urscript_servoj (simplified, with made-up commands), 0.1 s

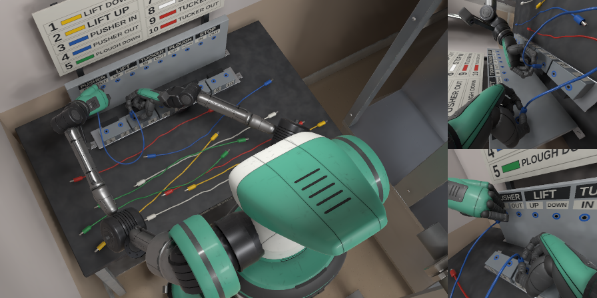R joints 44 3 -46 58 59 -35 26, 590 132 78, -10 74 -67, 98 17 4, 0, tips 17 38 107, 18 60 108, 6 45 62, -10 44 56, -22 42 51. L joints 42 21 -10 69 60 -70 -105, 661 226 143, 67 4 -74, 0 100 5, 0, tips 18 -37 107, 18 -60 107, 6 -44 63, -10 -43 56, -22 -42 51. Torso joints 359. Base. Camera -141 326 1492, 31 -26 -91, -51 -86 7
right: servoj([0.7758, 0.0547, -0.7954, 1.0141, 1.0304, -0.6117, 0.4610])
right: rq_move(255)
right: set_thumb([0.017, 0.038, 0.107])
right: set_index([0.018, 0.060, 0.108])
right: set_middle([0.006, 0.045, 0.062])
right: set_ring([-0.010, 0.044, 0.056])
right: set_little([-0.022, 0.042, 0.051])
left: servoj([0.7387, 0.3619, -0.1827, 1.1994, 1.0396, -1.2191, -1.8298])
left: rq_move(255)
left: set_thumb([0.018, -0.037, 0.107])
left: set_index([0.018, -0.060, 0.107])
left: set_middle([0.006, -0.044, 0.063])
left: set_ring([-0.010, -0.043, 0.056])
left: set_little([-0.022, -0.042, 0.051])
set_torso([0.359])
set_base([0.000, 0.000, 0.0000])

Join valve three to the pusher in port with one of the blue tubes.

right: set_thumb([0.020, 0.054, 0.097])
right: set_index([0.021, 0.045, 0.099])
right: set_little([-0.021, 0.042, 0.051])
left: set_thumb([0.021, -0.059, 0.090])
left: set_index([0.023, -0.039, 0.093])
left: set_middle([0.006, -0.044, 0.064])
left: set_ring([-0.010, -0.043, 0.055])
left: set_little([-0.021, -0.041, 0.051])
